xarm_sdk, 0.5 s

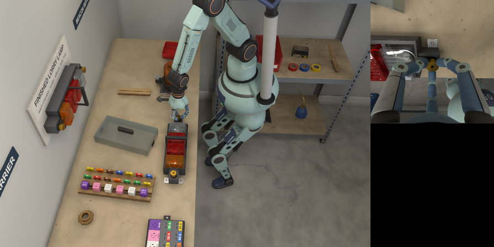R 326 163 70, 1 0 -100, -70 -72 0, 20, tips 0 -17 146, 16 9 146, -15 9 146. Base. Camera 539 1276 1323, -14 -64 -76, -98 22 0
arm.set_servo_cartesian([326.1, 162.7, 70.4, -179.8, -0.4, -44.2])
arm.set_gripper_position(117)
arm.move_thumb(0.0, -17.4, 146.3)
arm.move_index(15.9, 9.0, 146.3)
arm.move_middle(-15.3, 8.8, 146.1)
base.move(0.0, 0.0, 0.0)

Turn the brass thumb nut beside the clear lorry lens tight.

arm.set_servo_cartesian([326.0, 162.7, 72.4, -179.9, -0.3, -44.1])
arm.set_gripper_position(171)
arm.move_thumb(0.0, -22.4, 146.7)
arm.move_index(19.1, 10.8, 146.7)
arm.move_middle(-18.4, 10.7, 146.4)
base.move(0.0, 0.1, 0.0)
